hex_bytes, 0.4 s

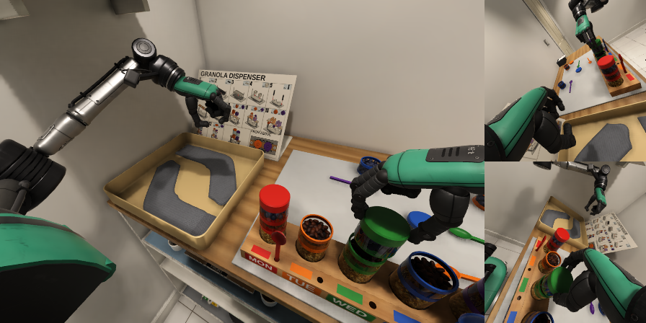R 193 249 163, -2 100 0, -72 -2 70, 49, tips 15 14 124, 25 78 125, 7 78 125, -10 43 56, -22 42 51. L -85 229 452, 24 97 -5, -96 24 16, 16, tips 17 -25 106, 17 -68 108, 6 -43 74, -10 -40 66, -22 -39 59. Base. Head 29 31. Camera 440, -4 61 79, 100 6 0

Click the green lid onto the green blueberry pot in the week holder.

7F580990D7ED804801A4B800800800800800800800800800800800800800800800800800800800800800D64800800800800800800800800800800800800800800800800800800800800
